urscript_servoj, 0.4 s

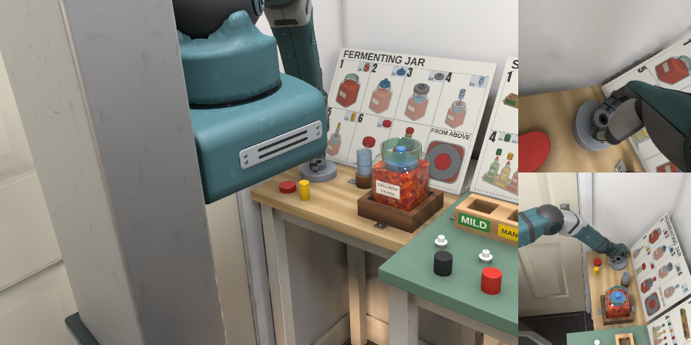R joints -39 88 60 -6 0, 578 436 35, 2 1 -100, 78 63 2, 35, tips 15 22 124, 21 71 125, 4 72 125. Torso joints 827. Base. Camera -281 -546 635, 52 74 -43, 79 -61 -10
servoj([-0.6769, 1.5442, 1.0415, -0.1089, -0.0035])
rq_move(162)
set_thumb([0.015, 0.022, 0.124])
set_index([0.021, 0.071, 0.125])
set_middle([0.004, 0.072, 0.125])
set_torso([0.827])
set_base([0.000, 0.000, 0.0000])

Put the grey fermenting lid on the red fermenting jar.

servoj([-0.6752, 1.4889, 1.1060, -0.1183, -0.0015])
rq_move(201)
set_thumb([0.016, 0.037, 0.120])
set_index([0.021, 0.061, 0.123])
set_middle([0.004, 0.066, 0.123])
set_base([0.000, 0.000, 0.0002])
